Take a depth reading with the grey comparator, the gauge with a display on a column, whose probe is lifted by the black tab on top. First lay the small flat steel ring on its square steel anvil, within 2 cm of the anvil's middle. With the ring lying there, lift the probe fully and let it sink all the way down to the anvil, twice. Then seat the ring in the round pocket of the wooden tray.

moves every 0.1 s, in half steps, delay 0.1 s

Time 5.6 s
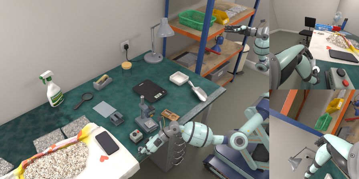C540 R663670609400497494494525597096t515488623i521606624m504606625r487607622e743741597 L500757430444576532550500587026t516481606i516425608m506457574r490459566e623732418

hold
hold
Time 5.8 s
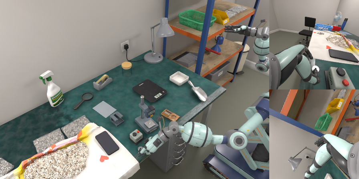C540 R663670609400497494494525597096t515488623i521606624m504606625r487607622e743741597 L500757430443576532550500587026t516481606i516425608m506457574r490459566e622732419

hold
hold
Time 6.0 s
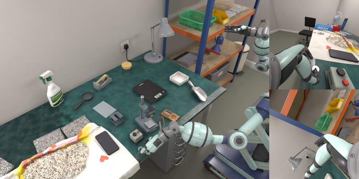C540 R663670609400497494494525597096t515488623i521606624m504606625r487607622e743741597 L500757430443576532550500587026t516481606i516425608m506457574r490459566e622732419

hold
L507498498
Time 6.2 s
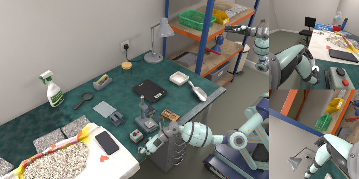C540 R663670609400497494494525597096t515488623i521606624m504606625r487607622e743741597 L500757430443576532549500587026t516481606i516425608m506457574r490459566e622732419

L508498496
hold
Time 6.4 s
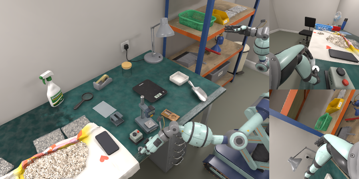C540 R663670609400497494494525597096t515488623i521606624m504606625r487607622e743741597 L501757430443576532550500587026t516481606i516425608m506457574r490459566e622732419

hold
hold
